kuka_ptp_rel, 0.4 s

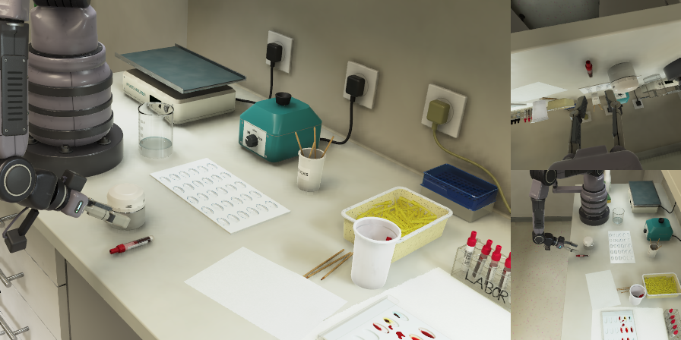R joints 35 68 94 40 67 14, 351 -106 74, -12 80 -59, -99 -15 0, 32. Camera 1130 -524 597, -67 60 -45, 64 77 7

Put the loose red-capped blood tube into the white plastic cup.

PTP_REL {A1 2.30, A2 4.81, A3 -0.91, A4 5.89, A5 0.66, A6 -2.32}
GRIP(31.7)
